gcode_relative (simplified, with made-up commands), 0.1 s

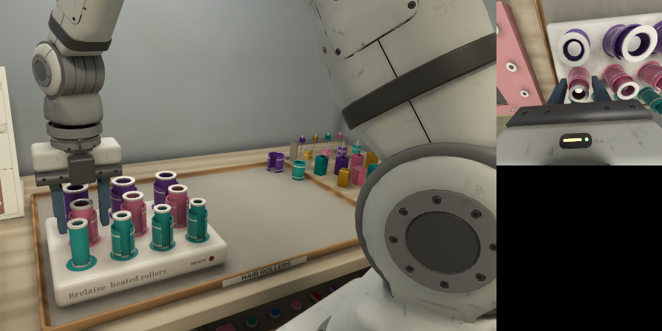R 510 118 83, 0 0 -100, -19 -98 0, 48. Camera -19 276 376, 69 -63 -35, -66 -75 7

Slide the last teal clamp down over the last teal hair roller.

G91 G1 X-0.2 Y-0.3 Z18.1 A0.0 B0.0 C-0.3 S47.8
